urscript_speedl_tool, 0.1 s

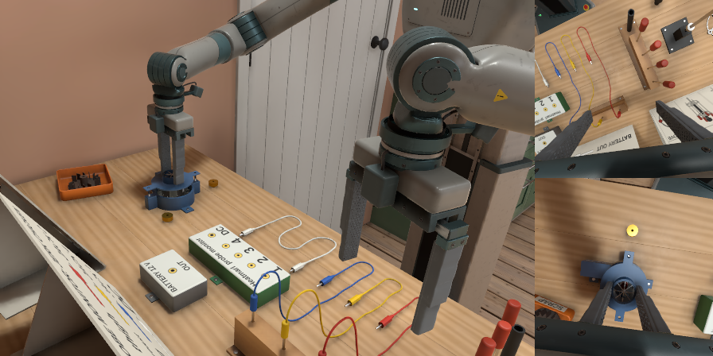R -205 524 1006, 0 100 0, 67 0 -74, 46. L 158 360 435, 0 100 0, 45 0 -89, 128. Base. Camera 1396, 2 46 89, 100 -5 0

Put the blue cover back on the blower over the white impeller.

speedl(in_tool([0.004, -0.001, 0.010, 0.00, 0.00, 0.00]), a=5) # right
rq_move(173) # right
speedl(in_tool([0.000, 0.000, 0.000, 0.00, 0.00, 0.00]), a=5) # left
rq_move(0) # left
set_base([0.000, 0.000, 0.00])
